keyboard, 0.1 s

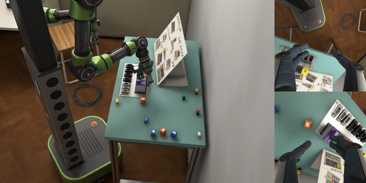R 51 1174 1185, -3 100 5, -58 -6 81, 48, tips 0 -33 146, 12 32 147, -12 32 147. L -251 1104 1469, 6 100 -5, -16 5 99, 61, tips 0 39 146, 12 -39 147, -12 -39 147. Base. Camera 1303, 0 73 68, 100 -1 0

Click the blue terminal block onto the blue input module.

R> d1 f2 s19 e7 x1
